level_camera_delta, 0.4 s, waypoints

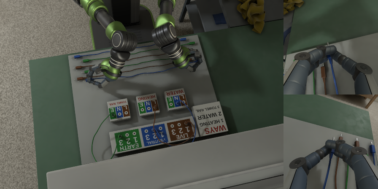R -176 925 335, -77 63 -14, -40 -28 87, 0, tips 0 -7 143, 12 -1 143, -12 12 147. L 285 925 428, 76 63 17, -2 28 -96, 0, tips 0 8 144, 12 2 142, -12 -11 147. Base. Camera 992, 4 96 28, 100 -4 0

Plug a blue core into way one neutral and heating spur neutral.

R517453477480527461500t500512495i500496498m500480490 L493453472466473529501t500487494i500504498m500519491 B500500500
